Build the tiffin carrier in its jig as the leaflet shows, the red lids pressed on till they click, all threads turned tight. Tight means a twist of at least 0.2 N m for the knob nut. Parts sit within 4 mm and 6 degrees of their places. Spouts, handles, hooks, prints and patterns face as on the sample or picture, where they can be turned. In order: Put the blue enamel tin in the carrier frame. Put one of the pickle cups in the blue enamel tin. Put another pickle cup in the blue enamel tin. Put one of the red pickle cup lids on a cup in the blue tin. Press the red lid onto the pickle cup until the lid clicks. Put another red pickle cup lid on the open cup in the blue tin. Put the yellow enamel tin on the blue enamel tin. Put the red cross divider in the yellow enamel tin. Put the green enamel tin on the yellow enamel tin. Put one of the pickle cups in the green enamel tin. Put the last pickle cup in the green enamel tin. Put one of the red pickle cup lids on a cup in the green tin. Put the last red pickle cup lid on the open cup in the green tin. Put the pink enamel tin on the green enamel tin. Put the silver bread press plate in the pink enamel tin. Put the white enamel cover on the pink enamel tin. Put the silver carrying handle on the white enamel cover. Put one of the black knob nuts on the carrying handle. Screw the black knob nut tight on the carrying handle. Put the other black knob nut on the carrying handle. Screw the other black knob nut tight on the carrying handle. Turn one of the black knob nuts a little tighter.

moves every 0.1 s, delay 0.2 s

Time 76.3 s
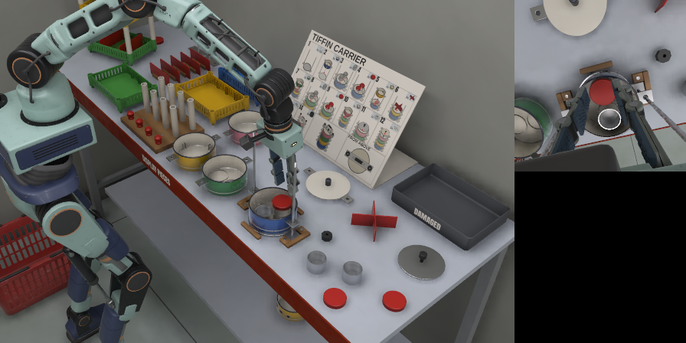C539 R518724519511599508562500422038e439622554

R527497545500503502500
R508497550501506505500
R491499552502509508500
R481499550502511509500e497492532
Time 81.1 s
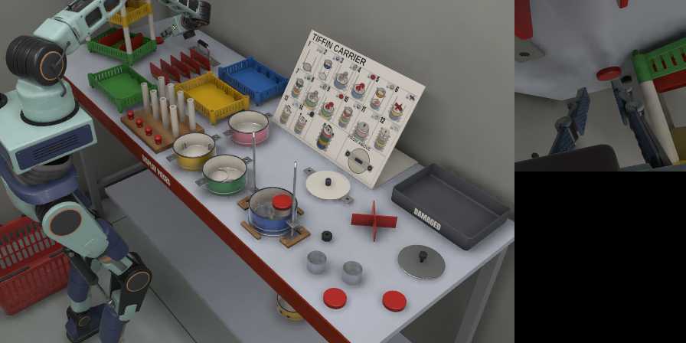C539 R419739749451557565420500440038e409649645

hold
hold
R495501507
R489503514
R484504520
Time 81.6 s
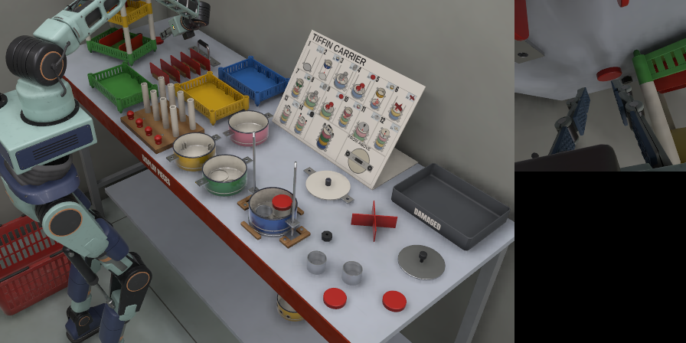C539 R419740750451557566420500440038e409649645

R483505522
R483505523
R482505524
R482505523
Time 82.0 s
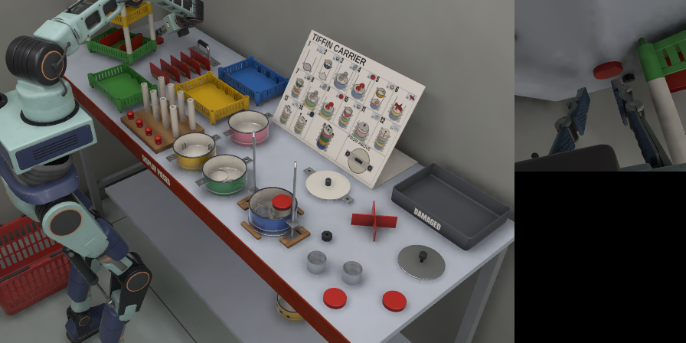C539 R411742760451558565420500440038e405657649

R484506521
R489508515
R494510509
R500508501499500499500
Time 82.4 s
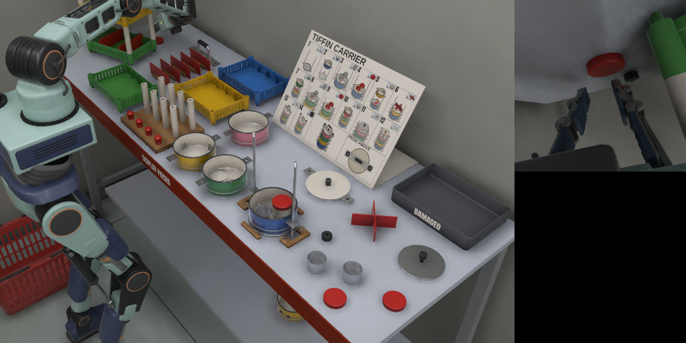C539 R405744768451558565420500440038e402665651

R505506494497500498500
R509502487495500497500
R512501483494500496500
R513502482494500495500
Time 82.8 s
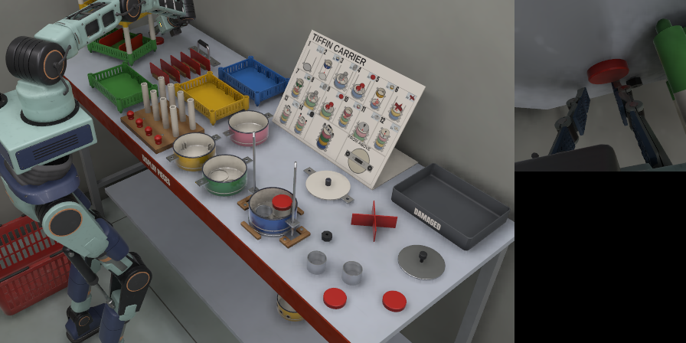C539 R405747767452560564420500440038e401669652

R513502482494500495500
R513502482493500495500
R513502482493500495500
R513503481493500495500e493486501
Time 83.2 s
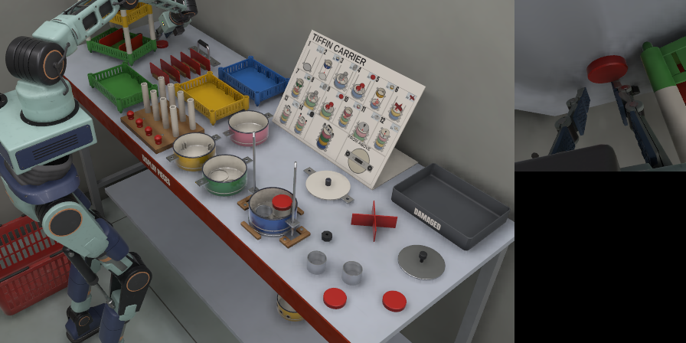C539 R410746760457569558420500440038e400659652

R512503482493500495500
R512503482493500495500
R512503482493499495500
R512503482493499495500
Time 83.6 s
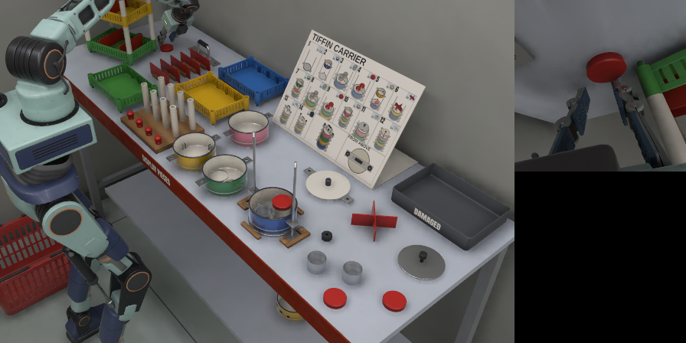C539 R416746752462577552419499441038e398653651

R510502482494500495500
R509502483493500495500
R508501484493500494500
R507501485493500494500
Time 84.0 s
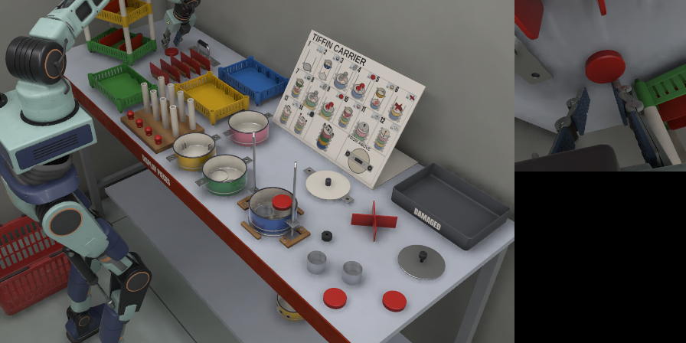C539 R421746744467584544419500441038e396648651

R505500486493500495500
R505500486492499495500
R505499487492499494500
R502494493492500493500
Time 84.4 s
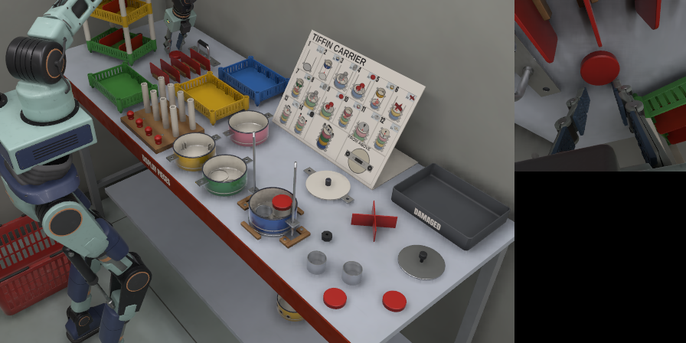C539 R423747738474590535419500441038e393644651

R500488498491500493500
R501488497488500492500
R506491492486500490500
R508494489486500490500
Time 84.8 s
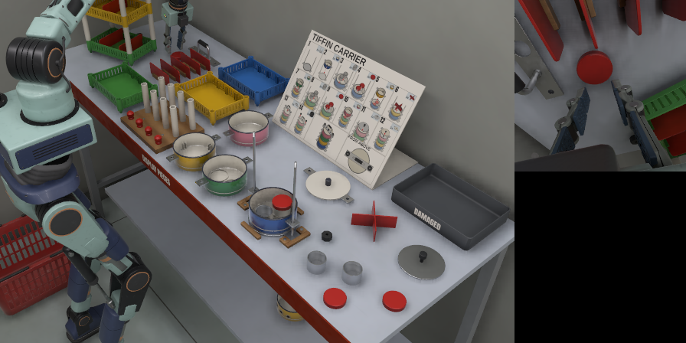C539 R425743735483596522420500440038e388644653

R509494488488500490500
R507497490491500493500
R503498495495500496500
R502500498
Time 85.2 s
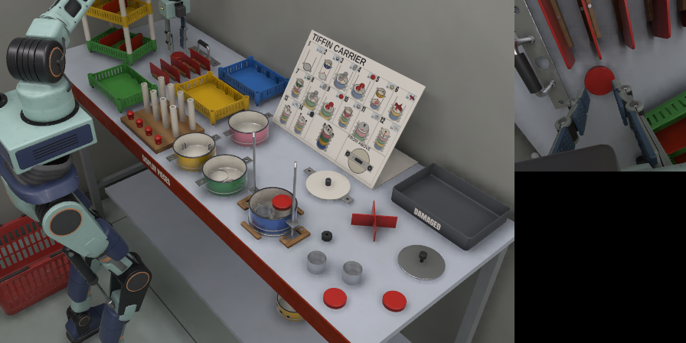C539 R428740730498600503420500441038e384649655

hold
hold
hold
R500503500499499500522
R500506499499498500500
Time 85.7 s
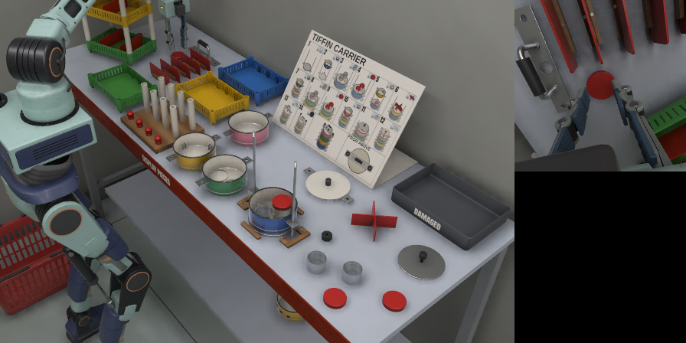C539 R429740729500600500420500441038e384651656

R500508499500498500500
R500507499
R500507499500499500500
R500508500500499500500
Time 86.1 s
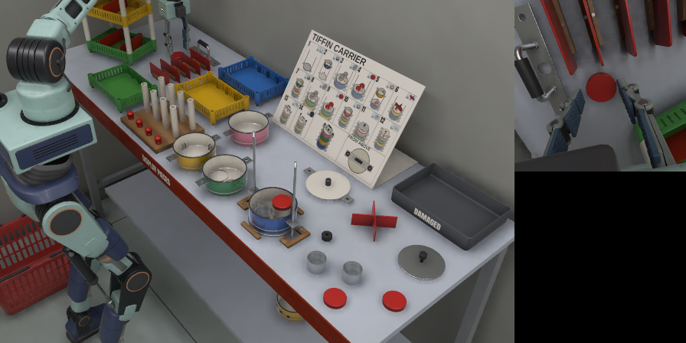C539 R429742729500600500421500439060e384652656

R501509500500499500500
R500510500
R500507500
hold
